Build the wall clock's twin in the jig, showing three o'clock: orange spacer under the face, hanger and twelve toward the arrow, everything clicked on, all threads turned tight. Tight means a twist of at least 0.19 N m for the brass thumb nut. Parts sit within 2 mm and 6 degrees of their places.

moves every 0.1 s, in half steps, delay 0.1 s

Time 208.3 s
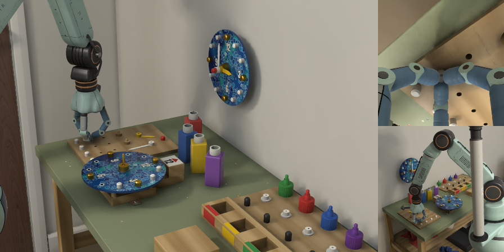C524 R431692653500600500578500437006t500489634i510506634m491505634e412554614

R501476497t500504496
R503456489t500505496i494497495m506497495
R506442474
R513438449t500506496i493495495m507496495
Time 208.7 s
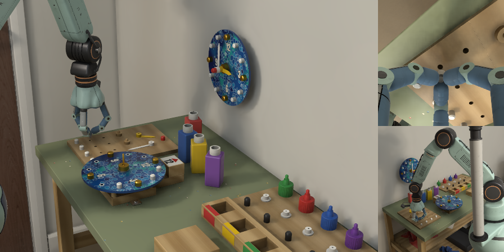C524 R431687652500600500578500437006t500489633i510506633m491505633e411551611

R519442425i492495494m508495494
R523450411t500507495i491495494
R524460404i491494493m509495493
R523470399t500508494i490494492m510494492
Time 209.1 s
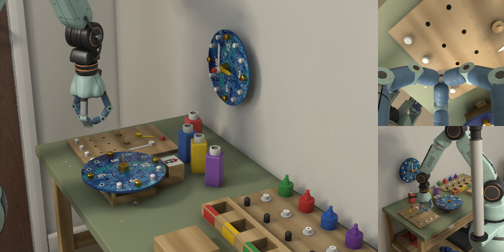C524 R435675637500600501578500437006t500489633i510506633m491505633e408540596

R526476396
R526480396
R526484396
R527488393
